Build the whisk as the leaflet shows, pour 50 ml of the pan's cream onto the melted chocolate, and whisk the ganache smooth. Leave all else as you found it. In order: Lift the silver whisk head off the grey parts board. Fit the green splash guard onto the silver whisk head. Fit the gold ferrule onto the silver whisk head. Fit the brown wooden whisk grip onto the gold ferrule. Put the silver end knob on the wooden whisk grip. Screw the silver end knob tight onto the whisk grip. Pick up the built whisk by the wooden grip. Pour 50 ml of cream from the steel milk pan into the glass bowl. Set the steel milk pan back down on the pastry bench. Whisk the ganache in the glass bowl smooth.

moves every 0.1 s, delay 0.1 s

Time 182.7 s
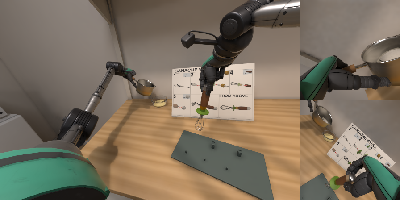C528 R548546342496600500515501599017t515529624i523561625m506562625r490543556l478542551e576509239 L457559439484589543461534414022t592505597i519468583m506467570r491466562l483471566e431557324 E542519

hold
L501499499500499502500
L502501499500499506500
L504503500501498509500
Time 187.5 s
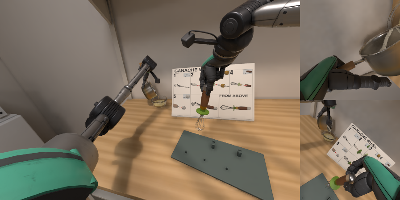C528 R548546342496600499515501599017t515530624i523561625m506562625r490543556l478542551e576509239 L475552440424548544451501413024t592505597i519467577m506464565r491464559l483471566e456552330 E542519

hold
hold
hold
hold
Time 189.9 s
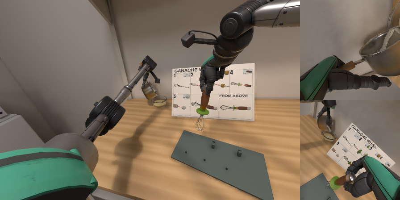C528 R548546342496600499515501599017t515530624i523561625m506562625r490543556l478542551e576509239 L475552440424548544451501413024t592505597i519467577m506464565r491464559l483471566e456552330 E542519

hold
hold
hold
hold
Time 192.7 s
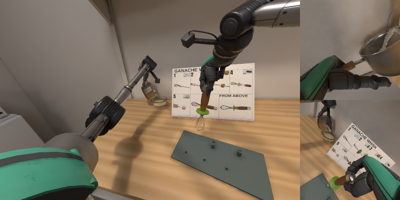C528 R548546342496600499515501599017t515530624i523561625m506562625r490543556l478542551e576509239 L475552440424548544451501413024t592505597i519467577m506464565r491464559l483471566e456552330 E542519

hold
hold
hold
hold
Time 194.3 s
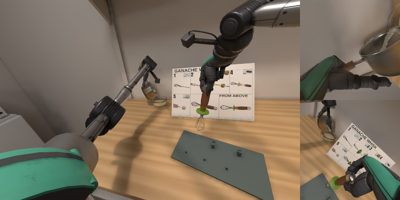C528 R548546342496600499515501599017t515530624i523561625m506562625r490543556l478542551e576509239 L475552440424548544451501413024t592505597i519467577m506464565r491464559l483471566e456552330 E542519

hold
hold
hold
hold
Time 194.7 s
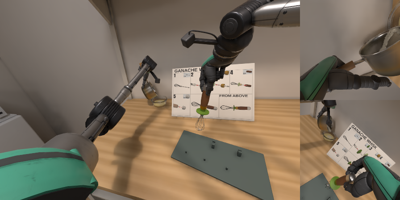C528 R548546342496600499515501599017t515530624i523561625m506562625r490543556l478542551e576509239 L475552440424548544451501413024t592505597i519467577m506464565r491464559l483471566e456552330 E542519

hold
hold
hold
hold
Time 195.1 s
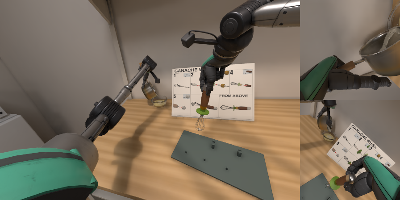C528 R548546342496600499515501599017t515530624i523561625m506562625r490543556l478542551e576509239 L475552440424548544451501413024t592504597i519467577m506464565r491464559l483471566e456552330 E542519

hold
hold
hold
hold
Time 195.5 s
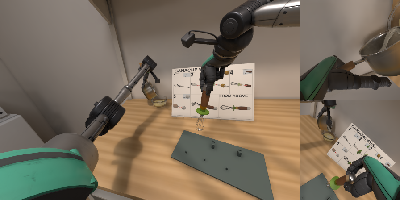C528 R548546342496600499515501599017t515530624i523561625m506562625r490543556l478542551e576509239 L475552440424548544451501413024t592504597i519467577m506464565r491464559l483471566e456552330 E542519

hold
hold
hold
hold
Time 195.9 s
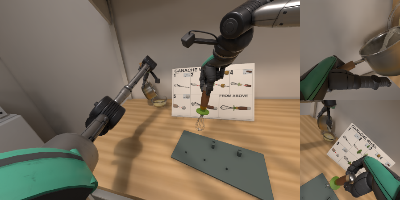C528 R548546342496600499515501599017t515530624i523561625m506562625r490543556l478542551e576509239 L475552440424548544451501413024t592504597i519467577m506464565r491464559l483471566e456552330 E542519

hold
hold
hold
hold
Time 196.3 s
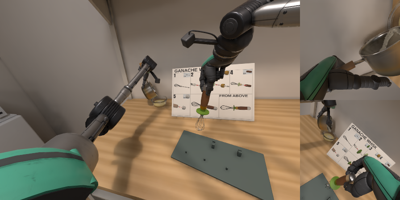C528 R548546342496600499515501599017t515530624i523561625m506562625r490543556l478542551e576509239 L475552440424548544451501413024t592504597i519467577m506464565r491464559l483471566e456552330 E542519

hold
hold
hold
hold
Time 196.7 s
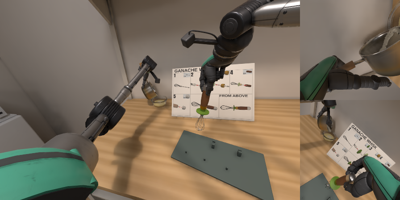C528 R548546342496600499515501599017t515530624i523561625m506562625r490543556l478542551e576509239 L475552440424548544451501413024t592504597i519467577m506464565r491464559l483471566e456552330 E542519

hold
hold
hold
hold
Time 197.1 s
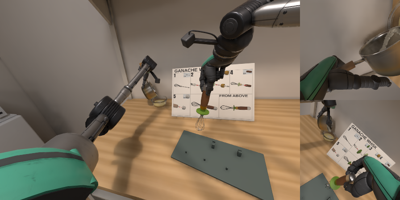C528 R548546342496600499515501599017t515530624i523561625m506562625r490543556l478542551e576509239 L475552440424548544451501413024t592504597i519467577m506464565r491464559l483471566e456552330 E542519

hold
hold
hold
hold
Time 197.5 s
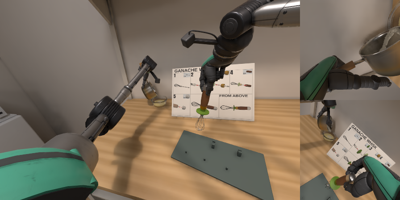C528 R548546342496600499515501599017t515530624i523561625m506562625r490543556l478542551e576509239 L475552440424548544451501413024t592504597i519467577m506464565r491464559l483471566e456552330 E542519

hold
hold
hold
L502497499500500501500
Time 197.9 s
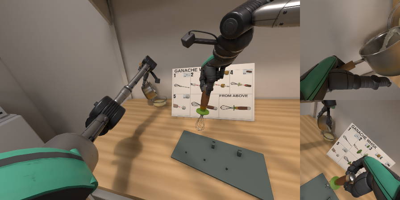C528 R548546342496600499515501599017t515530624i523561625m506562625r490543556l478542551e576509239 L475552440424548544451501413024t592504597i519467577m506464565r491464559l483471566e456552330 E542519

L505497499500500503500
L508496499500500504500
L508496498500500505500
L507496498500501504500
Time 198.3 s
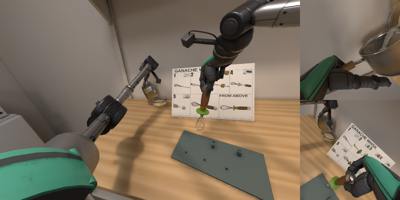C528 R548546342496600499515501599017t515530624i523561625m506562625r490543556l478542551e576509239 L477551440422544544451499413024t592504597i519467577m506464565r491464559l483471566e460551330 E542519

L504497499500500503500
L502497499
hold
L501498499
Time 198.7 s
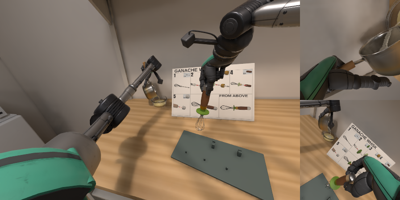C528 R548546342496600499515501599017t515530624i523561625m506562625r490543556l478542551e576509239 L479550440420541544451497413024t592504597i519467577m506464565r491464559l483471566e461550330 E542519

hold
hold
hold
hold
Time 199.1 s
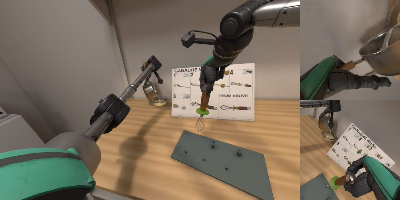C528 R548546342496600499515501599017t515530624i523561625m506562625r490543556l478542551e576509239 L479550440420541544451497413024t592504597i519467577m506464565r491464559l483471566e461550330 E542519

hold
hold
hold
hold
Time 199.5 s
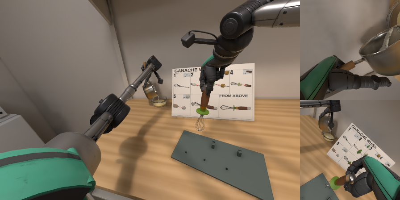C528 R548546342496600499515501599017t515530624i523561625m506562625r490543556l478542551e576509239 L479550440420541544451497413024t592504597i519467577m506464565r491464559l483471566e461550330 E542519

hold
hold
L502498499500500501500
L504498499500500502500
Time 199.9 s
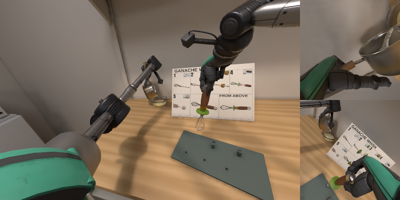C528 R548546342496600499515501599017t515530624i523561625m506562625r490543556l478542551e576509239 L479550440420541544451497413024t592504597i519467577m506464565r491464559l483471566e462550330 E542519

L506497498500500503500
L506497498500500504500
L505498499500500503500
L503498499
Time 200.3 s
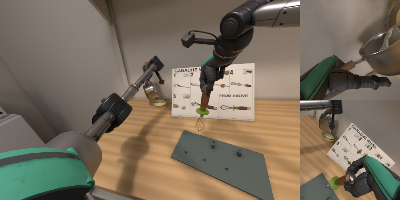C528 R548546342496600499515501599017t515530624i523561625m506562625r490543556l478542551e576509239 L481550440418536544451494413024t592504597i519467577m506464565r491464559l483471566e464549330 E542519

L501498499
L500498499500501500500
L500498499
hold
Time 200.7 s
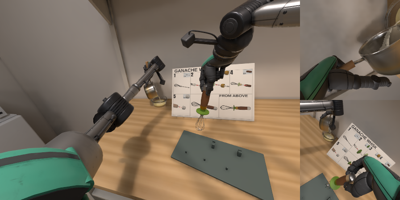C528 R548546342496600499515501599017t515530624i523561625m506562625r490543556l478542551e576509239 L482550440418535544451494413024t592504597i519467577m506464565r491464559l483471566e464549330 E542519

hold
hold
hold
hold
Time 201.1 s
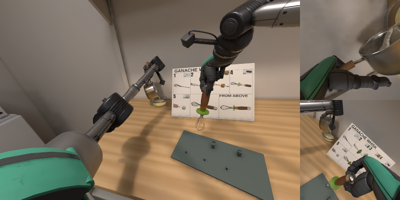C528 R548546342496600499515501599017t515530624i523561625m506562625r490543556l478542551e576509239 L482550440418535544451494413024t592504597i519467577m506464565r491464559l483471566e464549330 E542519

hold
L502498499500499501500
L503498499500499502500
L504498498500500502500
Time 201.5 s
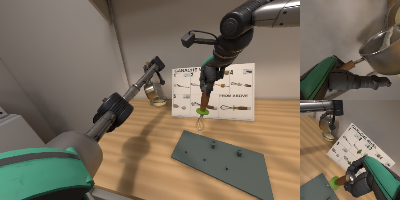C528 R548546342496600499515501599017t515530624i523561625m506562625r490543556l478542551e576509239 L482550440417534544451493413024t592504597i519467577m506464565r491464559l483471566e466549330 E542519

L503498498
hold
hold
L500499499
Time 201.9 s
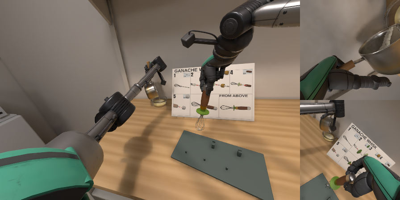C528 R548546342496600499515501599017t515530624i523561625m506562625r490543556l478542551e576509239 L483549440416533544451492413024t592504597i519467577m506464565r491464559l483471566e466549330 E542519

hold
hold
hold
L500498499
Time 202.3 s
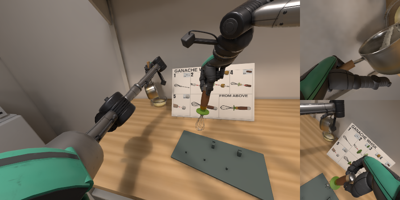C528 R548546342496600499515501599017t515530624i523561625m506562625r490543556l478542551e576509239 L483550440416533544451492413024t592504597i519467577m506464565r491464559l483471566e466549329 E542519

hold
hold
hold
L495499499500500496500
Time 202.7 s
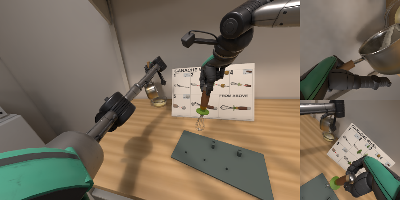C528 R548546342496600499515501599017t515530624i523561625m506562625r490543556l478542551e576509239 L483550440416533544451492413024t592504597i519467577m506464565r491464559l483471566e466549329 E542519

L489500499500500492500
L483502500499500488500
L479503500499500486500
L477503500500500484500
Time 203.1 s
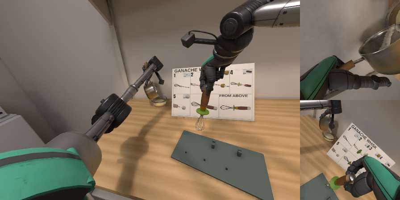C528 R548546342496600499515501599017t515530624i523561625m506562625r490543556l478542551e576509239 L478551440421543544451498413024t592504597i519467577m506464565r491464559l483471566e459551330 E542519

L477502499500500483500
L477502499500500483500
L477503499500500483500
L478503500500500483500
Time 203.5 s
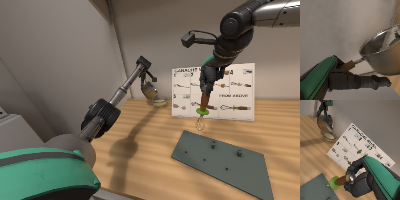C528 R548546342496600499515501599017t515530624i523561625m506562625r490543556l478542551e576509239 L469554440434561544451510413024t592504597i519467577m506464565r491464559l483471566e448554329 E542519

L480503500499500483500
L482503499499500483500
L484503499500500484500
L487502499500500486500
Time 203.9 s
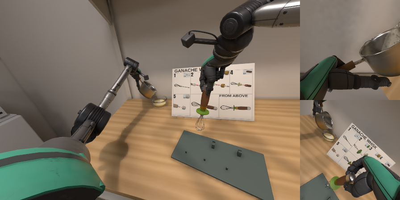C528 R548546342496600499515501599017t515530624i523561625m506562625r490543556l478542551e576509239 L461557440451575543455521413024t592504597i519467577m506464565r491464559l483471566e439556327 E542519

L490501499500500490500
L494500499500499494500
hold
hold
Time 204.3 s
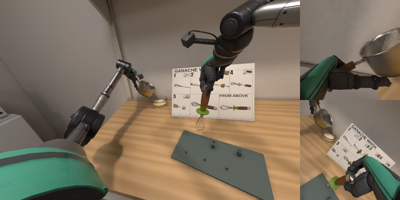C528 R548546342496600499515501599017t515530624i523561625m506562625r490543556l478542551e576509239 L458559440460581544458526413023t592504597i519467577m506464565r491464559l483471566e437557326 E542519

hold
hold
hold
hold
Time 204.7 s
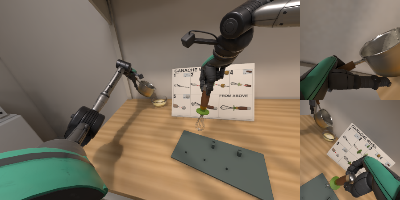C528 R548546342496600499515501599017t515530624i523561625m506562625r490543556l478542551e576509239 L458559440460581543459526413023t592504597i519467577m506464565r491464559l483471566e437557326 E542519

hold
hold
hold
hold
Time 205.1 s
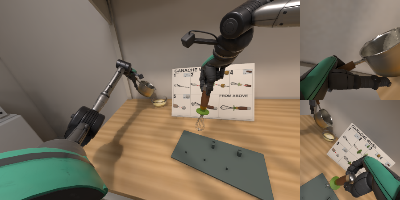C528 R548546342496600499515501599017t515530624i523561625m506562625r490543556l478542551e576509239 L458559440460581543458526413023t592504597i519467577m506464565r491464559l483471566e437557326 E542519

hold
hold
hold
hold
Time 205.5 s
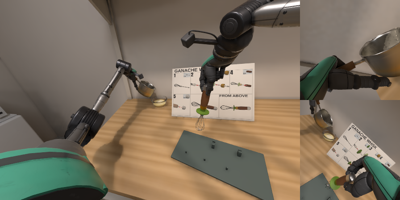C528 R548546342496600499515501599017t515530624i523561625m506562625r490543556l478542551e576509239 L458559440460581543458526413023t592504597i519467577m506464565r491464559l483471566e437557326 E542519

hold
hold
hold
hold
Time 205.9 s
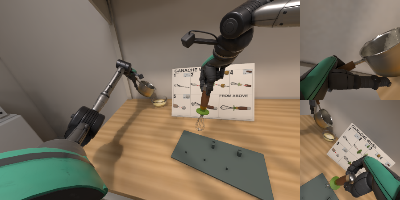C528 R548546342496600499515501599017t515530624i523561625m506562625r490543556l478542551e576509239 L458559440460581543458526413023t592504597i519467577m506464565r491464559l483471566e437557326 E542519

hold
hold
hold
hold
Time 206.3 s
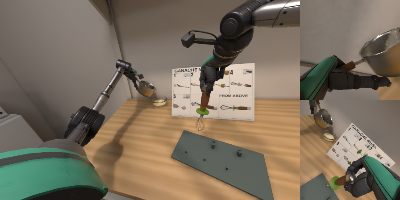C528 R548546342496600499515501599017t515530624i523561625m506562625r490543556l478542551e576509239 L458559440460581543458526413023t592504597i519467577m506464565r491464559l483471566e437557326 E542519

hold
hold
hold
L497497499500501496500
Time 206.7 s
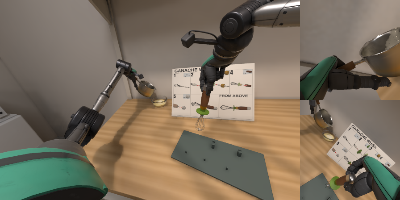C528 R548546342496600499515501599017t515530624i523561625m506562625r490543556l478542551e576509239 L458559440460581543458526413023t592504597i519467577m506464565r491464559l483471566e437557326 E542519

L494496499500502493500
L491496498500503490500
L490497495500503488500e481500493
L492500489500504487500
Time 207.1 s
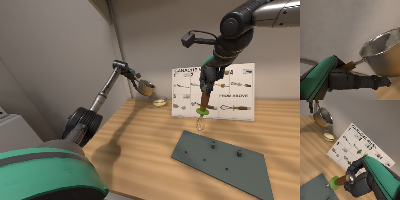C528 R548546342496600499515501599017t515530624i523561625m506562625r490543556l478542551e576509239 L456558440470584545459531414023t592504597i519467577m506464565r491464559l483471566e431557324 E542519

L494503482500505487500
L497505477500505489500
L500507475499505491500i500500499m500499499r499497499e463494480
L503509474498505492500i500500498e468495480
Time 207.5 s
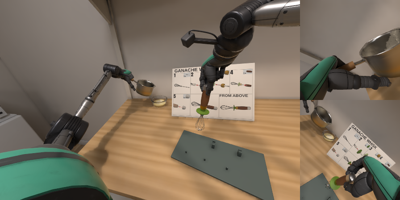C528 R548546342496600499515501599017t515530624i523561625m506562625r490543556l478542551e576509239 L454561432486588546458537417023t592504597i519467577m506464565r491464559l483471566e417557317 E542519

L505510471498505492500r498497500e479511482
L505512470498505493500i500500498m500498499e489528482
L503515468497505493500m500498498
L503517463497506492500i500500498
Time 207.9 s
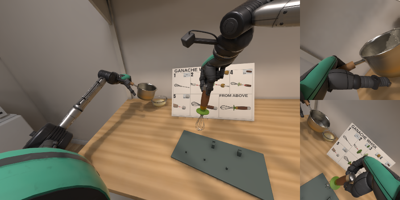C528 R548546342496600499515501599017t515530624i523561625m506562625r490543556l478542551e576509239 L457567420499589545456540420024t592504597i519467576m506463565r490464560l483471566e410567308 E542519

L503520458497507491500
L503521457497507491500
L503521457497507491500
L504521457497507490500
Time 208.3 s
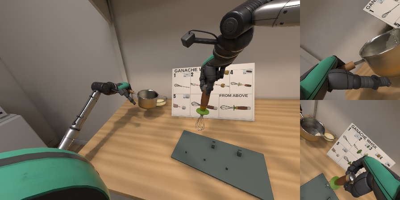C528 R548546342496600499515501599017t515530624i523561625m506562625r490543556l478542551e576509239 L460575402514590542453543423024t592504597i519466576m506463564r490464560l483471566e410585295 E542519

L505521457497507490500
L505521457497507491500
L505520458497506492500
L504519461497505493500
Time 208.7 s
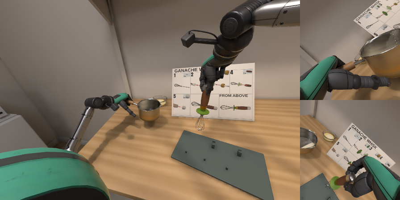C528 R548546342496600499515501599017t515530624i523561625m506562625r490543556l478542551e576509239 L463584384530588538451548427024t592504597i519466576m506463564r490464560l483471566e412597278 E542519

L503517464497505494500
L502515468
L501512471498502498500
L500510475e500503473
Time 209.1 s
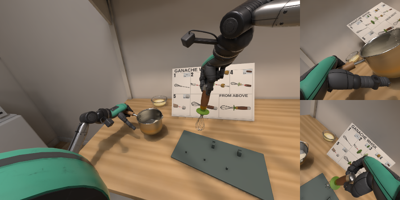C528 R548546342496600499515501599017t515530624i523561625m506562625r490543556l478542551e576509239 L465591369537586535450550429024t592504597i519466576m506463564r490464560l483471566e414601263 E542519

L500508479
L500505484
L500503489
L500501494
